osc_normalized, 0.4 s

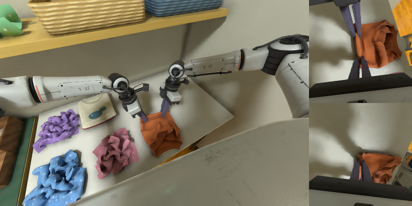R 419 -177 814, -14 24 -96, -99 -1 15, 8. L 418 -72 816, -14 -28 -95, -99 0 15, 8. Base. Head -20 52. Camera 140 -25 1311, 58 -21 -79, -34 -94 0

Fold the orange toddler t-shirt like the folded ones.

[-0.056, -0.005, 0.244, -0.002, -0.160, 0.036, 0.90, -0.066, -0.007, 0.243, 0.008, -0.153, 0.036, 0.93, 0.000, 0.000, 0.000, 0.000, 0.000]
